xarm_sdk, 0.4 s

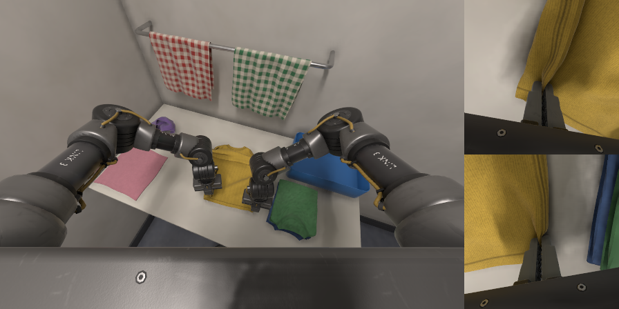R 349 -97 16, 0 0 -100, -24 -97 0, 3. L 413 98 26, 0 0 -100, 11 -99 0, 3. Base. Head 0 56. Camera 122 0 759, 56 0 -83, 0 -100 0
right.set_servo_cartesian([349.0, -96.7, 16.2, 179.8, 0.2, -13.8])
right.set_gripper_position(26)
left.set_servo_cartesian([413.5, 97.9, 26.3, 179.9, 0.2, 6.4])
left.set_gripper_position(23)
base.move(0.0, 0.0, 0.0)
head.move(0.0, 56.0)

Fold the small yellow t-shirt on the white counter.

right.set_servo_cartesian([349.0, -95.2, 38.0, 180.5, -0.2, -14.7])
right.set_gripper_position(20)
left.set_servo_cartesian([412.3, 109.1, 55.6, 179.4, -0.1, -0.1])
left.set_gripper_position(9)
